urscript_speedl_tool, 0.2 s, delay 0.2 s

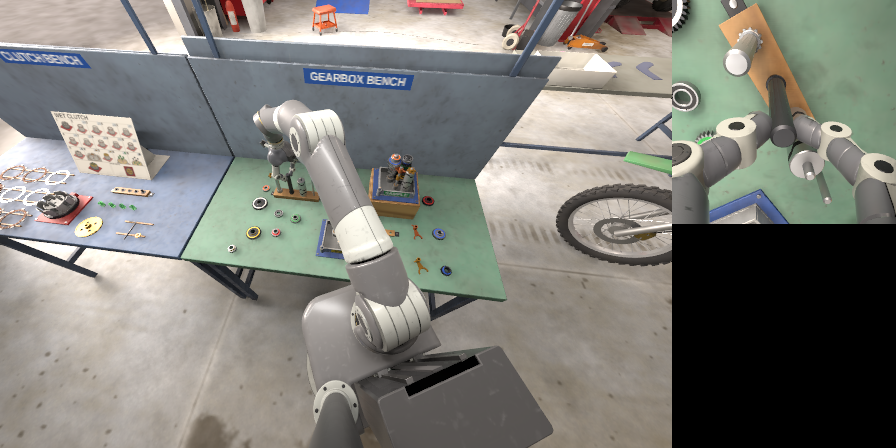R -221 745 739, 5 100 6, 61 -8 79, 13, tips 0 -21 176, 30 104 173, 0 16 178, -30 106 170. Base. Head -19 58. Camera 892, 0 84 54, 100 0 0

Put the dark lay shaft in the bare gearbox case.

speedl(in_tool([-0.103, -0.040, -0.083, 0.00, 0.02, -0.09]), a=5)
rq_move(255)
set_thumb([0.000, 0.000, 0.000])
set_index([0.000, 0.000, 0.000])
set_middle([0.000, 0.000, 0.000])
set_ring([0.000, -0.012, 0.003])
set_base([0.000, 0.000, 0.00])
set_head([0.00, 0.00])
